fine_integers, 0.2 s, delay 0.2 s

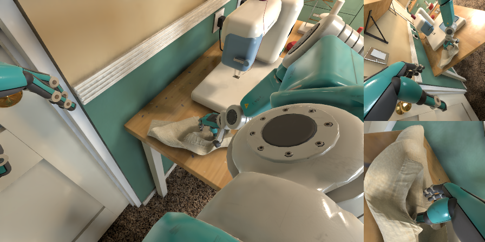R 202 -378 771, 0 -5 -100, 99 -16 1, 41, tips 8 6 83, 13 54 83, 3 59 83, -8 57 80, -18 58 72. L 247 -65 1109, 0 0 -100, -26 97 0, 63, tips 10 8 81, 14 -69 82, 3 -70 83, -8 -70 80, -19 -69 68. Head -55 52. Camera 79 -60 1254, 35 -51 -79, -82 -57 0
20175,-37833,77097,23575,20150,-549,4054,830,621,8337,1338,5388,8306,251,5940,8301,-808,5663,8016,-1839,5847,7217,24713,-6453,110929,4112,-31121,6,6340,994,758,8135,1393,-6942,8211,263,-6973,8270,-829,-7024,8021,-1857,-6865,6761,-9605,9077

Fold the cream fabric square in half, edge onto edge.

20148,-37712,76496,23539,20137,-503,4113,1044,348,8296,1405,5182,8258,253,5786,8256,-806,5163,8014,-1839,5347,7217,24688,-6518,110960,4100,-31140,-22,6340,994,758,8135,1393,-6942,8211,263,-6974,8270,-829,-7024,8021,-1857,-6865,6761,-9621,9052
